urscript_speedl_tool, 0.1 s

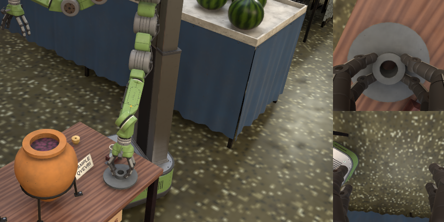R -719 1017 2134, -3 100 -6, -89 0 45, 126, tips 18 -74 147, 18 74 147, -18 74 147, -18 -74 147. L -72 1307 1395, -3 98 -21, -99 -1 14, 35, tips 19 26 146, 18 -25 147, -18 -25 146, -18 26 147. Base. Camera 1344, 6 56 82, 99 -10 0

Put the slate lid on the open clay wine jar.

speedl(in_tool([0.000, 0.000, 0.000, 0.00, 0.00, 0.00]), a=5) # right
rq_move(0) # right
set_thumb([0.000, 0.000, 0.000]) # right
set_index([0.000, 0.000, 0.000]) # right
set_middle([0.000, 0.000, 0.000]) # right
set_ring([0.000, 0.000, 0.000]) # right
speedl(in_tool([0.000, 0.000, -0.010, 0.00, 0.00, 0.00]), a=5) # left
rq_move(219) # left
set_thumb([0.000, -0.037, -0.030]) # left
set_index([0.000, 0.046, -0.053]) # left
set_middle([0.000, 0.041, -0.049]) # left
set_ring([0.000, -0.049, -0.052]) # left
set_base([0.000, 0.000, 0.00])
